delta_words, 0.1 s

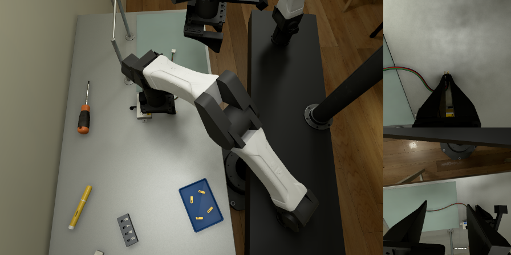R 84 552 501, -3 100 -3, -13 -4 -99, 75. L -52 734 359, 1 100 0, 8 0 -100, 9. Camera 1546, 1 93 38, 100 -1 0

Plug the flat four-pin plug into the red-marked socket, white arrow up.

L left 1 up 3 near 1 cw 9 close 9
